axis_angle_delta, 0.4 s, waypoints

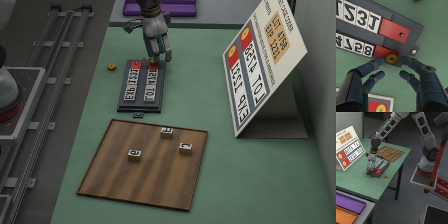R 754 242 51, 13 5 -99, -39 92 0, 35, tips 18 -25 146, 18 25 147, -18 25 147, -18 -26 147. Camera 857 -1201 927, -4 80 -60, 100 5 -1

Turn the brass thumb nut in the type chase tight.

position: -0.9 0.9 -0.2; rotation: 0.00 0.00 1.00 45.8; gripper: 3.5; thumb: 0.0 0.0 0.0; index: 0.0 0.0 0.0; middle: 0.0 0.0 0.0; ring: 0.0 0.0 0.0
